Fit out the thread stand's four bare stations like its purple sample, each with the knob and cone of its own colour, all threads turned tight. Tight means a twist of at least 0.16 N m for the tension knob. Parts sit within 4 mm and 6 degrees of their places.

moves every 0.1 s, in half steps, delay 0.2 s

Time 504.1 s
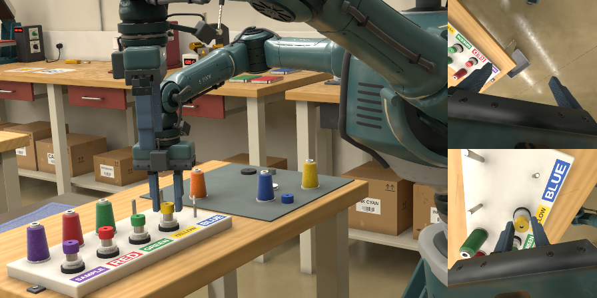C513 R467606590500600500600500490032e515538646 L471553502499600500501500400110e516499442

R501502502500380500500
R500500500500378500500e499494498
R500500500500378500500
R500500500501378502500
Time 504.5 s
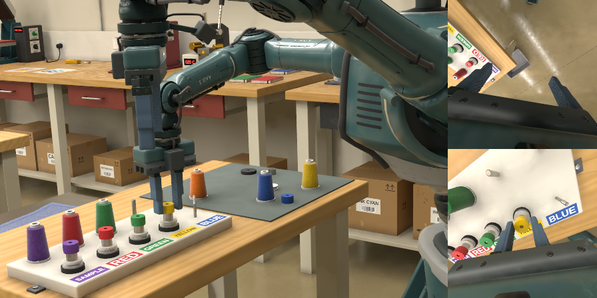C513 R468606590501600500574500568032e515538646 L471553502499600500501500400110e516499442

R501500502500378500500
R501500502500378500500
R500500500500378500500
R500500500498378501500e499496498
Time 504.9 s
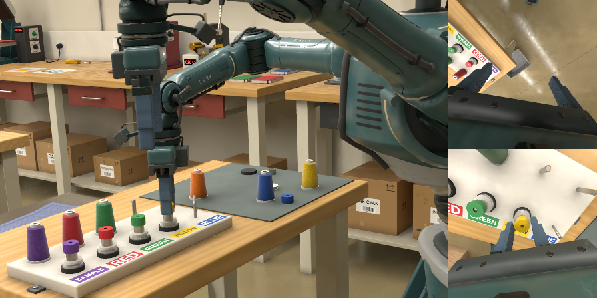C513 R468606590501600500495500600032e515538646 L471553502499600500501500400110e516499442

R500500500500378500500
R498500501500378500500
R500500500500378500500
R498500501498378501500
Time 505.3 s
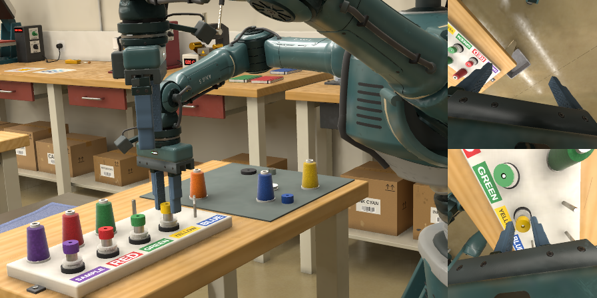C513 R468606590500600500420500561032e515538646 L471553502499600500501500400110e516499442

R500500500500378500500e500498500
R500500500500378500500
R500500500500378500500
R498500501500378500500
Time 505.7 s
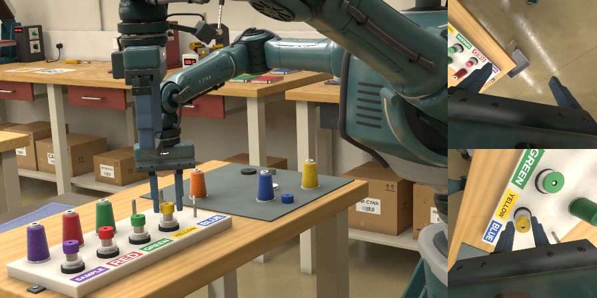C513 R468606590501600500402501478032e515538646 L471553502499600500501500400110e516499442

R498500501500378500500e499496498
R500500500500378500500
R499500498500378500500
R499500498500378500500
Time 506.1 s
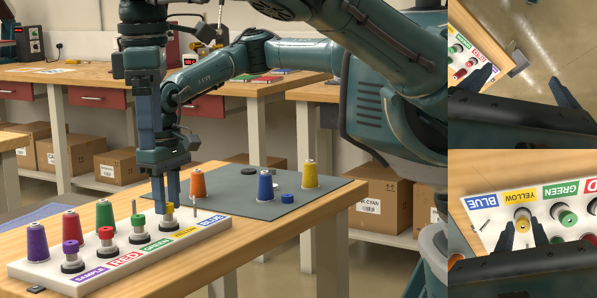C513 R467606590501600500454500411032e515538646 L471553502499600500501500400110e516499442

R500500500498382501500
R500500500500400500500
R500500500501430502468e499494498
R500500500500484500500
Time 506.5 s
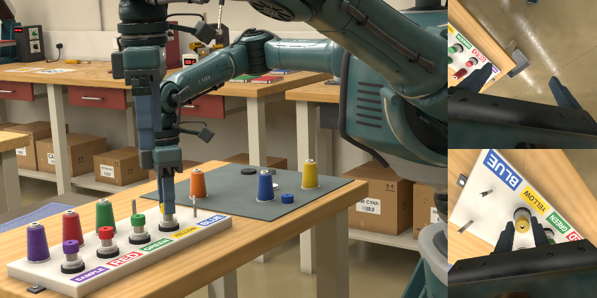C513 R467606590500600500536499407032e515539646 L471553502499600500501500400110e516499442

R500500500500538500500
R500500500500584500500
R500500500500608500500
R501500502500620500500e500496500 Le501500502
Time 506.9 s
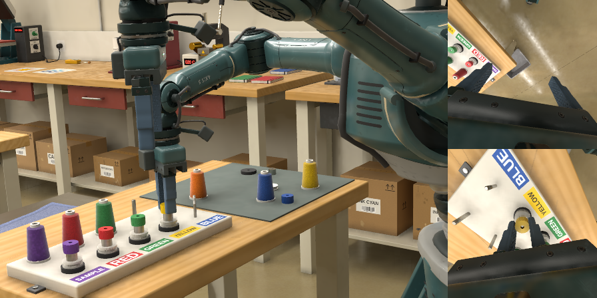C513 R467606590500600500537500407024e515538646 L471553502499600500501500400110e516499442

R501500502500622500500
R501500502500622500500
R501500502499622498500
R503500501499622498500e500498500
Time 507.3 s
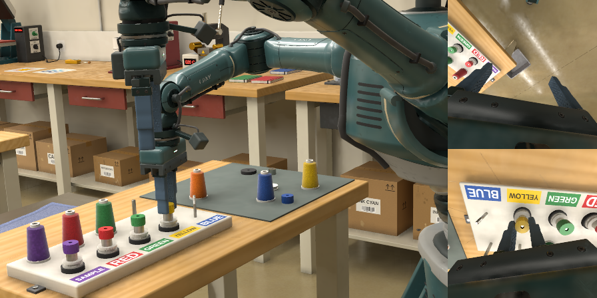C513 R467606590500600500454500411024e515538646 L471553502499600500501500400110e516499442

R503500501500622500500
R503500501500622500500
R503500501500624500500
R503500501500622500500e500496500 Le501500502
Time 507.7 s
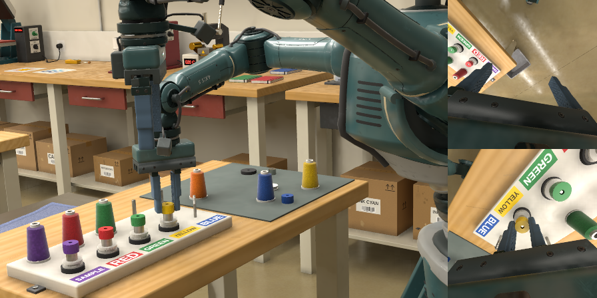C513 R467606590500600500401500488024e515538646 L471553502499600500501500400110e516499442

R503500501500622500500
R503500501500622500500
R503498501499622498500
R502498499499622498500e500496500 Le501500502
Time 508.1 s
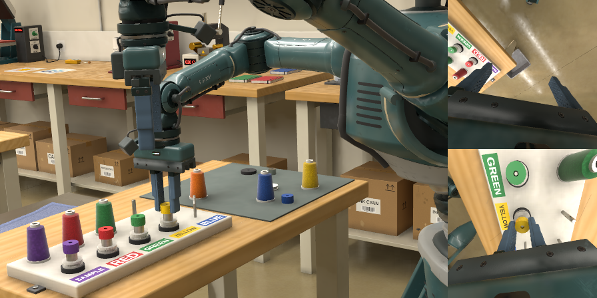C513 R467606590500600500421500561024e515538646 L471553502499600500501500400110e516499442

R502498499500622500500
R502498499500622500500
R502498499499620498500
R502498499499622498500e499494498
